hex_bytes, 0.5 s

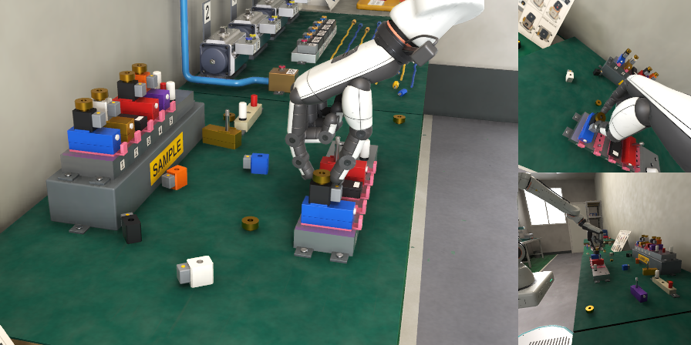R 100 399 892, -2 100 0, -97 -2 25, 8, tips 23 47 177, 22 89 178, 9 63 98, -14 59 88, -31 58 80. Base. Camera 517, 1 41 91, 100 -2 0

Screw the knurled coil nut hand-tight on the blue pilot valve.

7FF7FF80B800800800ED071A7B180E8B4853811800800800800800800800800800800800800
